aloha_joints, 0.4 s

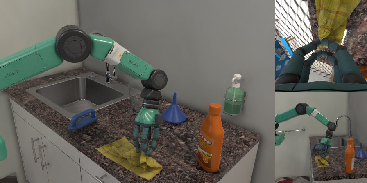R joints 24 62 64 -20 71 -20, 541 -305 86, -36 -19 -91, 92 6 -38, 0, tips 18 -6 148, 18 8 148, -18 7 147, -18 -2 146. Torso joints 932. Camera 8 -855 636, 62 68 -39, 74 -67 1
[0.422, 1.079, 1.117, -0.349, 1.231, -0.352, 0.00, 0.018, -0.006, 0.148, 0.018, 0.008, 0.148, -0.018, 0.007, 0.147, -0.018, -0.002, 0.146, 0.932]

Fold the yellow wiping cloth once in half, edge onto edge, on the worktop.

[0.453, 1.111, 1.081, -0.234, 1.153, -0.455, 0.00, 0.018, 0.030, 0.122, 0.018, -0.040, 0.108, -0.018, -0.039, 0.108, -0.018, 0.042, 0.108, 0.932]
